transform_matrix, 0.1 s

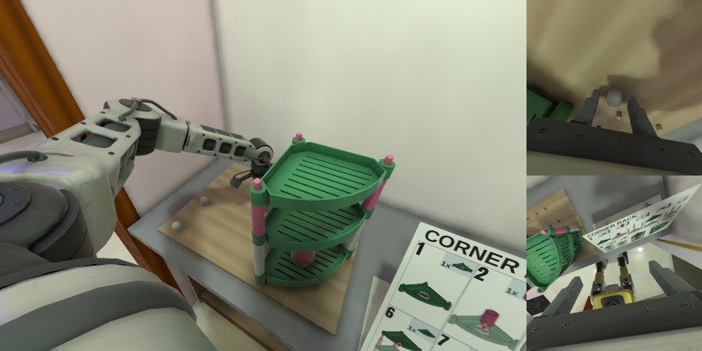R 389 -106 507, 0 0 -100, 0 -100 0, 110. L 487 344 33, 11 -13 -98, 76 65 0, 46. Base. Head 40 39. Camera 105 55 551, 59 50 -64, 64 -76 0
right matrix: 1.000 -0.001 0.000 0.389 -0.001 -1.000 0.001 -0.106 0.000 -0.001 -1.000 0.507; gripper: 0.110
left matrix: -0.636 0.763 0.115 0.487 0.751 0.646 -0.135 0.344 -0.177 0.000 -0.984 0.033; gripper: 0.046
base: 0.000 0.000 0.000
head: 0.700 0.688

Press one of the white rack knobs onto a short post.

left matrix: -0.636 0.763 0.115 0.486 0.751 0.646 -0.135 0.344 -0.177 0.001 -0.984 0.033; gripper: 0.006
